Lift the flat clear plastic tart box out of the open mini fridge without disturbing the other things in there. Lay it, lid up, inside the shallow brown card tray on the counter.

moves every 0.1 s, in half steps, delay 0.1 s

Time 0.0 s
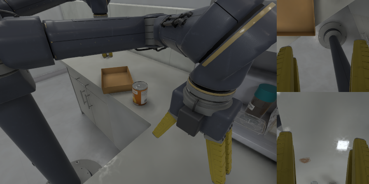C536 R527569294500600500570500429110e515526378 L458563428500600500532500405110e403496494

hold
R505502505500498500500 L495500505500498500500
R512508510500492498497 L486500512500496500500
R525514521499484496500 L472500521500492500500
R539520532498478491497 L460500531500486500500
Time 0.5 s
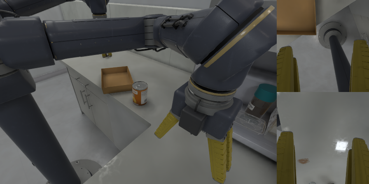C536 R529570296501600500573499431107e514526379 L456563430500600500534500406110e402496495

R549526542498472489500 L445500543500482500500
R556530549498468489497 L434500551500478500500
R560532552498466489500 L427500556500476500500
R562534552498464487496 L426500558500476502500
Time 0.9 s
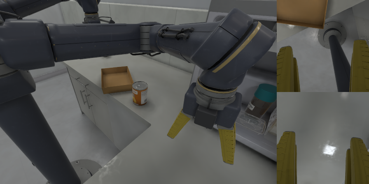C536 R540576305508600499585493449102e510533385 L444563439501600500547500412110e390496503

R564534552498464487500 L424500557500476502500
R564534552498464487497 L424500557500476502500
R562532552498464487500 L424500559500476502500e404512535
R562532552498464487497 L424500557500476502500
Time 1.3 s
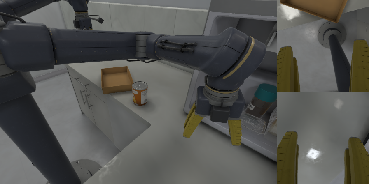C536 R554583316516599501595485473096e506542390 L427563452500600500563499422110e370497513

R564532552499464486500 L424500557502476500500
R562532552499464486500 L426500558502476500500
R562534552498464487500 L426500558500476502500
R562532552498464487497 L426500558500476502500
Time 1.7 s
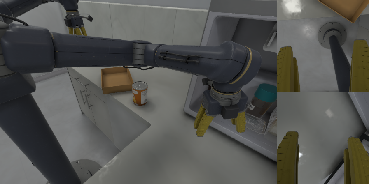C536 R567590327523597505597477500094e502551391 L411563465501600500576499435110e347500519

R562532550498466487500 L424500557502476502500
R560530550499466486500 L425498555502476500500
R558530549498466487500 L434500551500478500500
R556530547498466487500 L443500544500480502500
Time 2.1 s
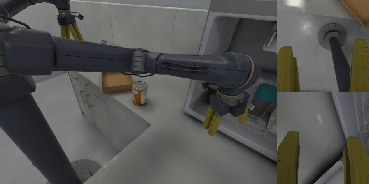C536 R580597339529595510592469525092e501558390 L395563477501600500586499449110e323502520

R557528545500468488500 L457500535502486502500
R553528542500470488497 L471500523502490500500
R552526540498472487500 L483500513
R550524540498472487500 L493500505
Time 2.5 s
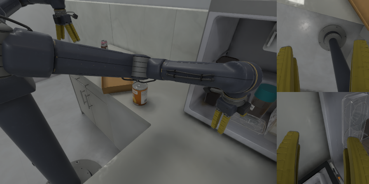C536 R592604349533593517581463546092e501563386 L387563484501600500591499458110e308505518

R548524537500474490500
R544522535500476490500 L500500500500500502500
R537518529499480492500
R527512521499484494500
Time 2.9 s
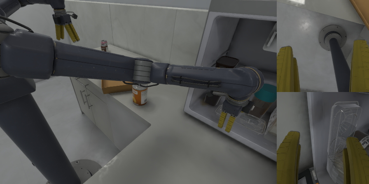C536 R601609357535591522568459561090e503565381 L386563484500600500591500458110e307505517

R516506511
R507502505501496496500
hold
hold
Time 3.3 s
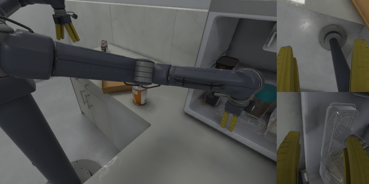C536 R604610359536590524563458565090e505566379 L386563484500600500591500458110e307505517

R502500500
R509500508498502502500
R517502515497502504500
R528506525495500505500
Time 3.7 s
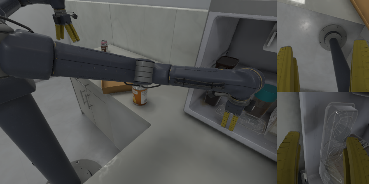C536 R606610360535591523564459565090e505565379 L386563484500600500591500458110e307505517

R533508530493500505500
R532508534493500507500
R531510530493500507500 L500500500
R525514521493500507500
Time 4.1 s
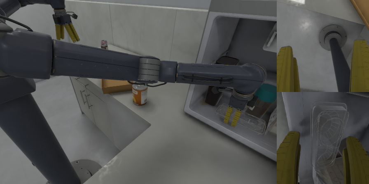C536 R612612367530593519566465567090e509561375 L386563484500600500591500458110e307505517

R512516510493500507500
R505518505493500507500
R504516503493500507500
R502514500493500507500
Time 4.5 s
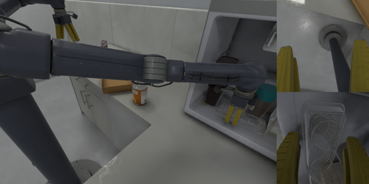C536 R615616369525596513568473569090e514557368 L386563484500600500591500458110e307505517

R500512500495500505500
R500508498497500504500
hold
hold
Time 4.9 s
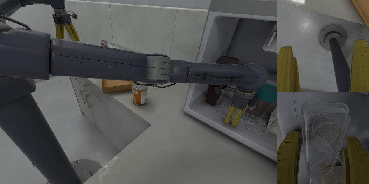C536 R615618369521597510568478569090e516555364 L386563484500600500591500458110e307505517

R500500502500500500479
hold
hold
hold
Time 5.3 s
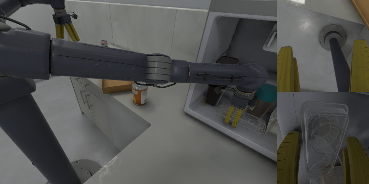C536 R615618369521597510568478569090e516555364 L386563484500600500591500458110e307505517

hold
hold
hold
hold
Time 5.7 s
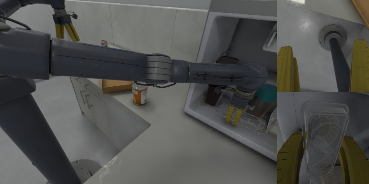C536 R615618369521597510568478569073e516555364 L386563484500600500591500458110e307505517

R500500500500500500493
R500500500500500500504
hold
hold
hold
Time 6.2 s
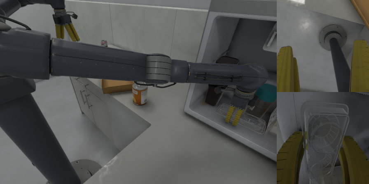C536 R615618369521597510568478569073e516555364 L386563484500600500591500458110e307505517

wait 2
R495490495
R490480490
R481478484
R472478477
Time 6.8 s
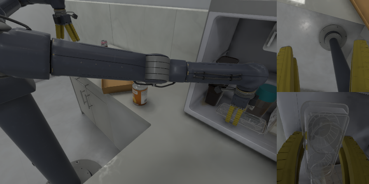C536 R614616368522597510568478569073e515556366 L386563484500600500591500458110e307505517

R461480470
R453480467
R444476463
R439472464
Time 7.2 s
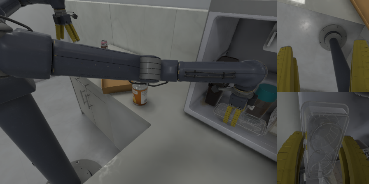C536 R606611362522597510568477569073e509561375 L386563484500600500591500458110e307505517

R438470470
R444472475
R457478482500500502500
R470486488
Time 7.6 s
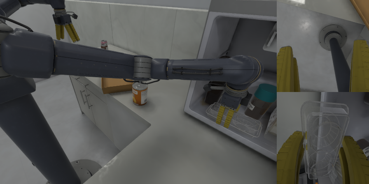C536 R594605355522597510568477569073e503563384 L386563484500600500591500458110e307505517

R485494493
hold
hold
hold
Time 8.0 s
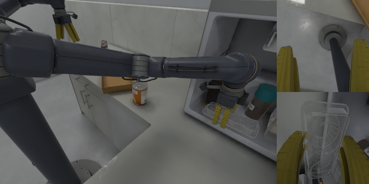C536 R589603354522597510568478569073e501563386 L386563484500600500591500458110e307505517

hold
hold
Re498522487
Re497546471
Re497556459
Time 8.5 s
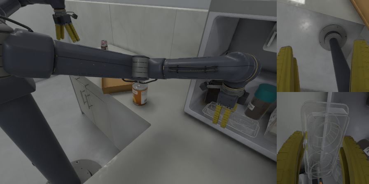C536 R589603354522597510569478569073e501564385 L386563484500600500591500458110e307505517

Re500554453
R500500500e501552449
Re502550443
Re503546442
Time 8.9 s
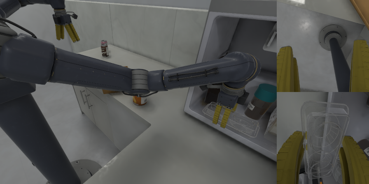C536 R589603354522597509569478569073e501576376 L386563484500600500591500458110e307505517

R498500500e502540443
R488496500502502498500e494534464
R473490501503504494500e483534485
R452482505503506492500e466536508
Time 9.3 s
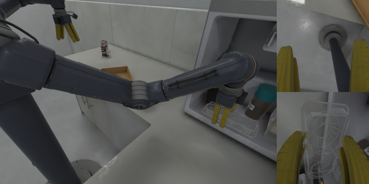C536 R588602354523597510569477568073e500585365 L386563484500600500591500458110e307505517

R435476508504510491500
R420470514506512489500
R409468520506514489500
R405468529506514489500
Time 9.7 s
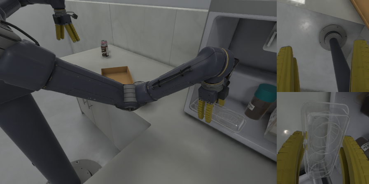C536 R573597356533594512571467562073e491593371 L386563484500600500591500458110e307505517

R406468538508514489500
R412470549508514491500
R416472558507514493500
R424476569507512495500
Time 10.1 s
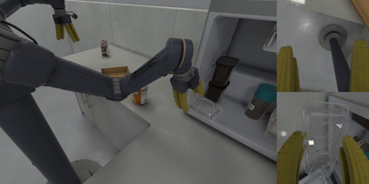C536 R553590365543590513574457552073e475594389 L386563484500600500591500458110e307505517

R433478577507510495500
R443482587509510496500e434516525
R452484595509510498500e443522510
R461490599508506499500e460524497
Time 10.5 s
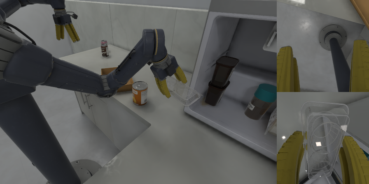C536 R539585383548587514576451543073e459596398 L386563484500600500591500458110e307505517

R471494602508504501500
R480496606510504502500
R486498607510504502500e493510493
R485502605508502503500e494502501
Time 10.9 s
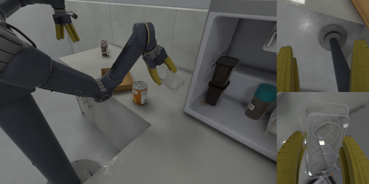C536 R534583405548586517577449537073e453601396 L386563484500600500591500458110e307505517

R480504606508502503500e493498505
R475506603508504503500e496500501
R469508600507504505500e501502496
R460510596507504505500e503504496
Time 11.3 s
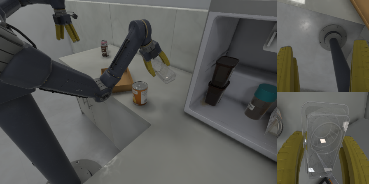C536 R529584427546586520580450533073e451601397 L386563484500600500591500458110e307505517

R454514593507504505500
R448516586505504505500
R442518581505504507500e496500501
R437520578505504507500e493500503
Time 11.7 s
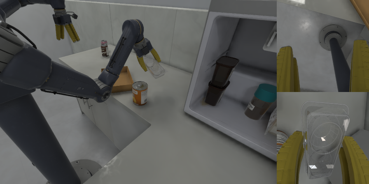C536 R518587447544587521583452528073e450601397 L386563484500600500591500458110e307505517

R436522570505504507500e496502501
R431522567504504509500e502502498
R430524560502506509500e500500500
R427524556502506509500e498500502
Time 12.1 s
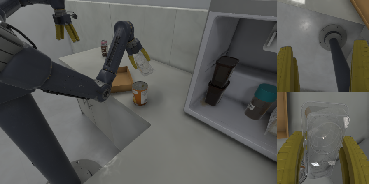C536 R504592462540589522586455524073e449601397 L386563484500600500591500458110e307505517

R424524551502504509500e493500503
R427526545502504509500e493500503
R427526543502504509500e497498504
R426524539501504506500e506496503
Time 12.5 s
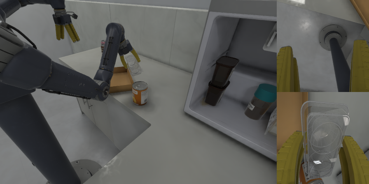C536 R488598473536591522589460519073e448601398 L386563484500600500591500458110e307505517

R424524535501506506500e495496505
R427524533501506508500e490496508
R429526532501504508500e494494509
R442536526497502508500e503492507
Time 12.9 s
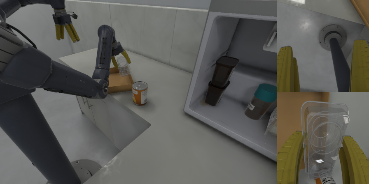C536 R472603481533592520592464515073e447601399 L386563484500600500591500458110e307505517

R456544518490502508500e505492505
R476542510488502508500e499494506
R491532504491500504500e493498505
R500518502e494500501
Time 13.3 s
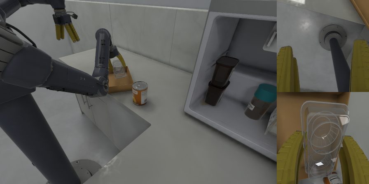C536 R464612484529595514594469516073e447599401 L386563484500600500591500458110e307505517

hold
hold
hold
R500514500495500503500e512496500
R500528500489500504500e518492501
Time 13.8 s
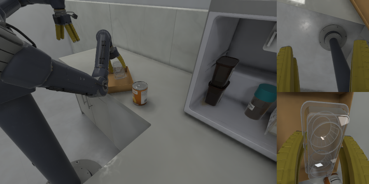C536 R464613484529595513594470517073e446599401 L386563484500600500591500458110e307505517

R500536498487500504500e508492503
R498538500487498504500e493496507
R498540500487498504500e488496508
R498538500487500504500e499494506
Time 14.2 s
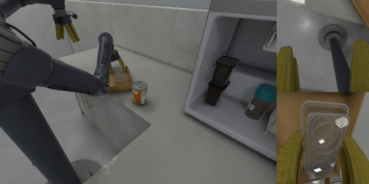C536 R464620484526596504595474519073e447597402 L386563484500600500591500458110e307505517

R500534500491500504500e505494505
R500530500493500503500e502496502
R500526498496500501500e498502500
R498520500e496504497
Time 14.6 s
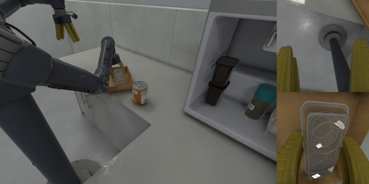C536 R464628484523597497595478521073e447596403 L386563484500600500591500458110e307505517

R500510500
hold
hold
R500500500500500500512
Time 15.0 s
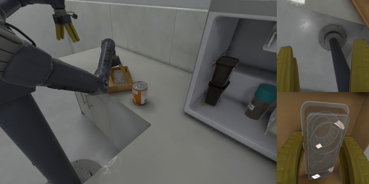C536 R464631484523597496595478522073e447597403 L386563484500600500591500458110e307505517

hold
hold
hold
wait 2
R500494500502500500500
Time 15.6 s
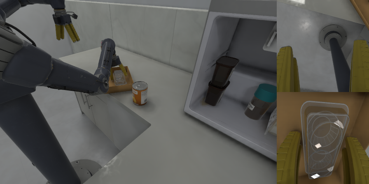C536 R464631484523597496595478522087e447597403 L386563484500600500591500458110e307505517

R500482500504500499500
R500464500509500498500
R502444502513500496500
R502428502515500495500e540490493
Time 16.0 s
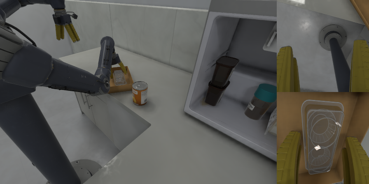C536 R464625484524597501595476520087e448597402 L386563484500600500591500458110e307505517

R500418500519500495500e550484493
R501422496521500494516e543490490
R499432492523500494500e529502485
R496450491521500496523e515508483
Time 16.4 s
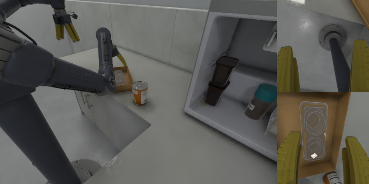C536 R463608484529594516593469516087e457595400 L386563484500600500591500458110e307505517

R498470491515500497500
R499484496509500498500
hold
hold
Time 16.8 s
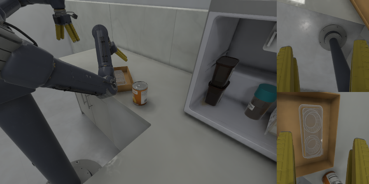C536 R463602482531592526593465513110e459597397 L386563484500600500591500458110e307505517

hold
hold
hold
hold
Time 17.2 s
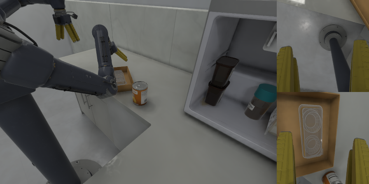C536 R463602482531592525593465513110e459597397 L386563484500600500591500458110e307505517

hold
hold
hold
hold
